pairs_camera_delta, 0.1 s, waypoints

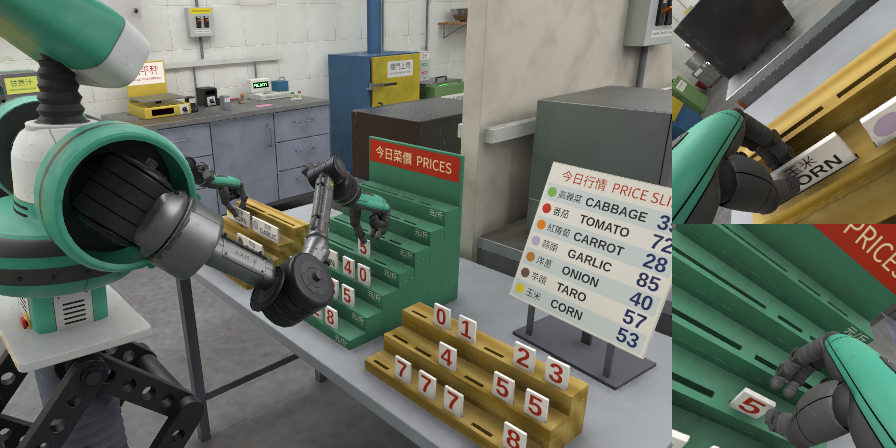R 77 27 1290, 10 88 47, 80 -35 48, 18, tips 15 30 124, 24 63 125, 6 63 125, -10 41 60, -22 40 55. L -289 -37 1653, 19 87 46, -76 43 -49, 3, tips 15 -38 125, 24 -56 126, 6 -56 126, -10 -40 65, -21 -39 59. Base. Camera 662, -3 -94 -35

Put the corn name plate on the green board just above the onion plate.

R: position x=+33 y=+7 z=-51 rotation rx=-0.3 ry=-0.1 rz=-0.1 grip=+1 thumb thumb_x=+0 thumb_y=+0 thumb_z=+0 index index_x=+0 index_y=+1 index_z=+0 middle middle_x=+0 middle_y=+0 middle_z=+0 ring ring_x=+0 ring_y=-1 ring_z=+3 little little_x=+0 little_y=+0 little_z=+3 | L: position x=+0 y=-26 z=-10 rotation rx=-0.1 ry=-0.1 rz=+0.3 grip=-3 thumb thumb_x=+1 thumb_y=-14 thumb_z=-4 index index_x=-2 index_y=+4 index_z=-2 middle middle_x=+0 middle_y=+6 middle_z=-2 ring ring_x=+0 ring_y=+0 ring_z=-3 little little_x=+1 little_y=+0 little_z=-3 | base forward=+0 left=+1 turn_left=+0.0
